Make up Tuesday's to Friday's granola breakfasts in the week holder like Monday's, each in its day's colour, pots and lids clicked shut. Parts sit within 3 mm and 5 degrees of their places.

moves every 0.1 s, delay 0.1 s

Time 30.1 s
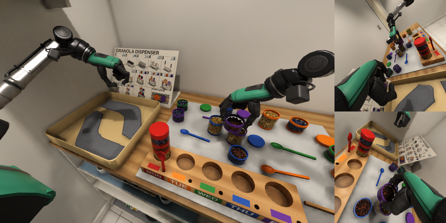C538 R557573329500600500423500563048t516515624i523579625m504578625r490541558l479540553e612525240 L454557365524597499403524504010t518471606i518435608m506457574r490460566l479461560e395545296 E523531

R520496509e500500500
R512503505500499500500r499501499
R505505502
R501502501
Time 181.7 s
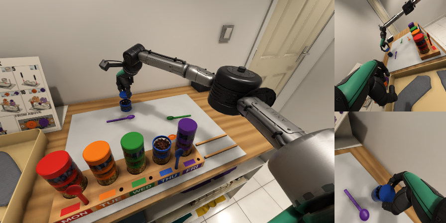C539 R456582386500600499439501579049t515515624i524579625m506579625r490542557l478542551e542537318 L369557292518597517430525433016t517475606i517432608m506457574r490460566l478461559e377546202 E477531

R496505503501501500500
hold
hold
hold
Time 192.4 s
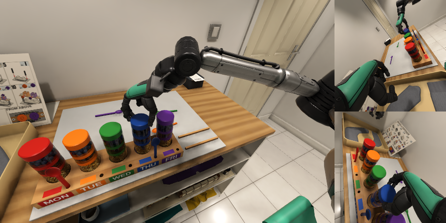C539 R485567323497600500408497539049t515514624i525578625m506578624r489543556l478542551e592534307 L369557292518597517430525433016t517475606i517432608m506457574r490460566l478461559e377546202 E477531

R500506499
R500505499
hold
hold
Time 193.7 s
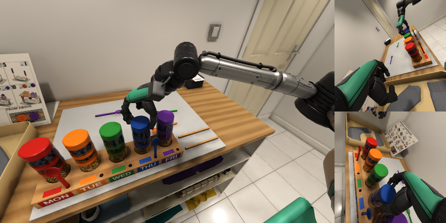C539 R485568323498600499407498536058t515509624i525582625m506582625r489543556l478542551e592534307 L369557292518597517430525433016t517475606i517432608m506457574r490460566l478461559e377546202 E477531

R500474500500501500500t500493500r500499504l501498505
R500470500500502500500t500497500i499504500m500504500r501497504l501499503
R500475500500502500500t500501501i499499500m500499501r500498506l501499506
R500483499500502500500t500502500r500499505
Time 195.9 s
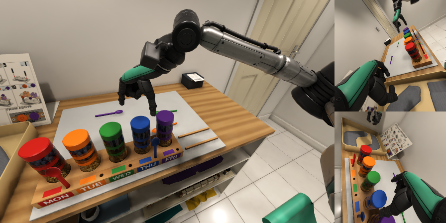C539 R483557325497600499408498539056t515500625i515598626m506544575r490540566l478539560e588530309 L369557292518597517430525433016t517475606i517432608m506457574r490460566l478461559e377546202 E477531

R469516535500513500500t501511484i500490490
R467517538501516499500t501510487i501489483
R466517539501517499500t501512492i501490487
R465517539500517500500t501510497i502490492e458499510
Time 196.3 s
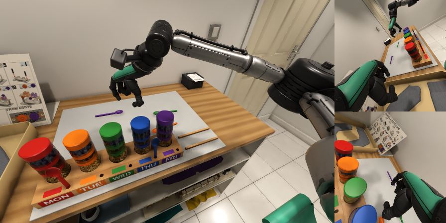C539 R470563341499600500417499556030t516516608i515579612m506544574r490540566l478539560e571531316 L369557292518597517430525433016t517475606i517432608m506457574r490460566l478461559e377546202 E477531

R466518539500517500500t501511499i501490498
R466518539501518500500i501489500
R467521538501518499500t500501499i501495498m500500499r500500499l501500499
R468524537501518500500t499493500i500499500m501500500r500500501l501500500
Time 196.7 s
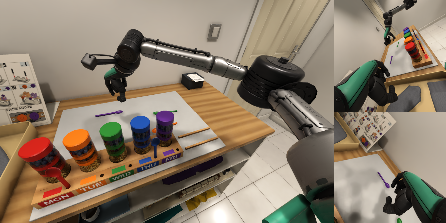C539 R456571357499600499433500574012t517528606i517567608m506543574r490540566l478539560e552532319 L369557292518597517430525433016t517475606i517432608m506457574r490460566l478461559e377546202 E477531

R469529534501518500500t500498500i500498500
R472533532501517500500t500501501r500500501
R476538527501517500500m499500500e454512489
R481541522501516500500t500504500m499500500
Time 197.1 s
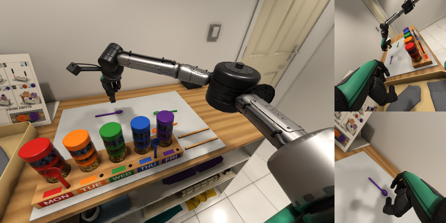C539 R445581370500600499450501587014t517525606i517565608m507543574r490540567l479539560e537536317 L369557292518597517430525433016t517475606i517432608m506457574r490460566l478461559e377546202 E477531

R487538514501512500500t501511496i502490496m500500498r500500498l500500498
R492534508501507500500t500501500i500500501m500501500r500500499l500499500
R497526504501504500500t501503499i501497499m500500499l500500499
R499517502t500496502i499505502m500500501r500500501l500500501
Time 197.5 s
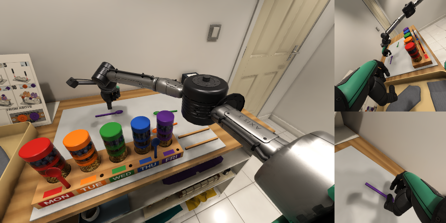C539 R439598377500600499466501594006t517532605i518561607m506544573r490540565l479539559e522543312 L369557292518597517430525433016t517475606i517432608m506457574r490460566l478461559e377546202 E477531

R500508500
R500502500
Rt500499500
hold
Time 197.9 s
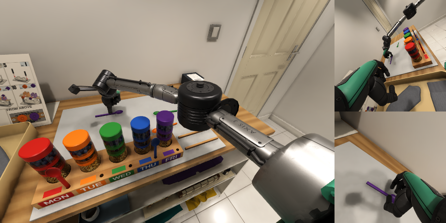C539 R439601377500600500467500594010t517529606i518564608m506544574r490540566l478539560e521544312 L369557292518597517430525433016t517475606i517432608m506457574r490460566l478461559e377546202 E477531

R500501500
R500509501
R499517502500499500500
R499520502
R499517501
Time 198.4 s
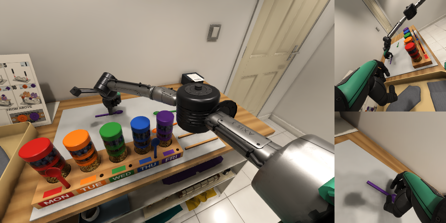C539 R439606378500600500466501594010t517529606i518564608m506544574r490540566l478539560e519547310 L369557292518597517430525433016t517475606i517432608m506457574r490460566l478461559e377546202 E477531

R500513500
R500509500
hold
R500505499
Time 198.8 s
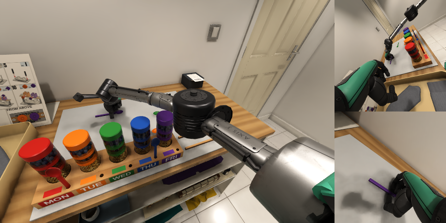C539 R438610378500600500466500594009t517529606i518564607m506544574r490540566l478539560e518549310 L369557292518597517430525433016t517475606i517432608m506457574r490460566l478461559e377546202 E477531

Ri500501501
hold
Rt500502501i500499502
R500502499t500504501i500496501
R500500499
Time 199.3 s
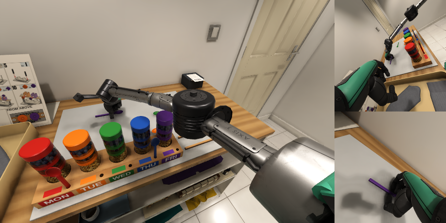C539 R439610378500600500466500594008t517530607i518564608m506544574r490540566l478539560e518549310 L369557292518597517430525433016t517475606i517432608m506457574r490460566l478461559e377546202 E477531

R500500499t500504500i500495500
Ri501495500
Ri501495500
Rt500502500i501495500
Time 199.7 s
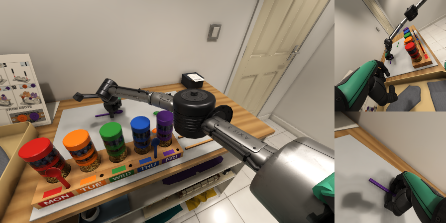C539 R439609378500600500466500594002t517534607i518559608m506544574r490540566l478539560e519549310 L369557292518597517430525433016t517475606i517432608m506457574r490460566l478461559e377546202 E477531

R500500499t500502500i500495500
Rt500503500i500495500
Rt500499499i500499499
Rt500499499m500500499r500500498l500500499
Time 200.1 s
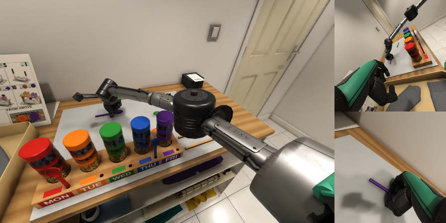C539 R439609378500600500466500594000t517536607i519555608m506543574r490540566l478539560e519549310 L369557292518597517430525433016t517475606i517432608m506457574r490460566l478461559e377546202 E477531

Rm500500498l500500498
Rt500502499i500498500m500500497r500500497
Rr500501498l501500498
hold
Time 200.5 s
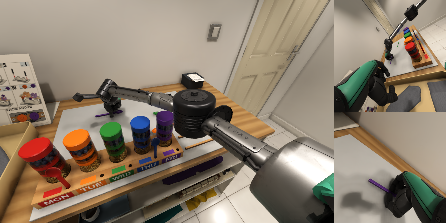C539 R439610378500600500466500594000t517535606i519555608m506544572r490540564l478539558e519549310 L369557292518597517430525433016t517475606i517432608m506457574r490460566l478461559e377546202 E477531

Rm500500499
R500497500
R500493500
R500488500
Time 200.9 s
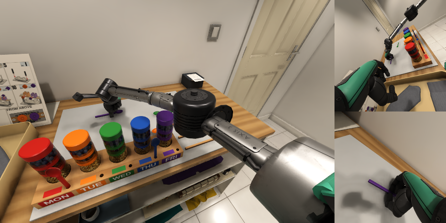C539 R439608378500600500466500594000t517535606i519555608m507544570r490541563l479539557e519548310 L369557292518597517430525433016t517475606i517432608m506457574r490460566l478461559e377546202 E477531

R501483499501499501500
R501473497503497501500e514485509
R500464495505494502500e520480511
R500462493509490503500e526480513
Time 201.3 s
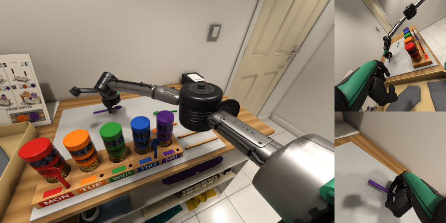C539 R438598377499600504462496593000t517535606i519555608m507544570r490541563l479539557e524543313 L369557292518597517430525433016t517475606i517432608m506457574r490460566l478461559e377546202 E477531

R500466490511487503500
R500471487513486503500
R499474486513486503500
R499477485513487503500
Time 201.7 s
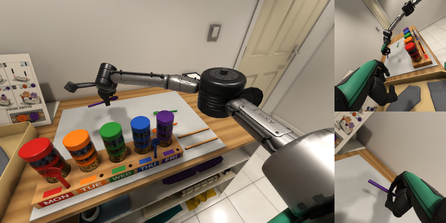C539 R438585373492598521446478582000t517535606i519555608m507544570r490541563l479539557e536537317 L369557292518597517430525433016t517475606i517432608m506457574r490460566l478461559e377546202 E477531

R499477484513487502500
R499479483514487501500
R499480481514487500500
R499481480514487500500e517490501
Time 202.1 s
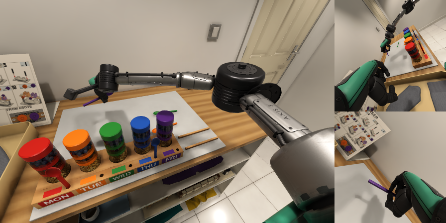C539 R437578367486592536435464567000t517535606i519555608m507544570r490541563l479539557e543535318 L369557292518597517430525433016t517475606i517432608m506457574r490460566l478461559e377546202 E477531

R499481479515487500500
R498482479515488499500
R498484478515488498500
R498485477515488498500
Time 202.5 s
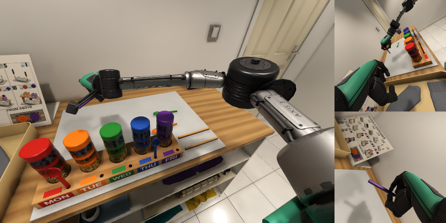C539 R436569358479582553423452542000t517535606i519555608m507544570r490541563l479539557e550532319 L369557292518597517430525433016t517475606i517432608m506457574r490460566l478461559e377546202 E477531

R498486477515489497500
R498486477516490497500
R497486476516490497500e503490499
R497488475516490496500e502490499
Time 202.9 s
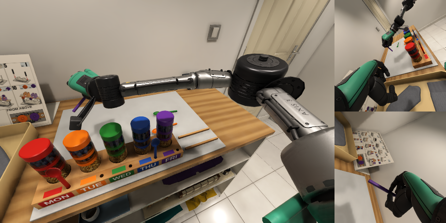C539 R435563349473569567416449519000t517535606i519555608m507544570r490541563l479539557e552529319 L369557292518597517430525433016t517475606i517432608m506457574r490460566l478461559e377546202 E477531

R497488475516491495500
R498489476517492495500
R498487476517492495500
R498488476517492494500
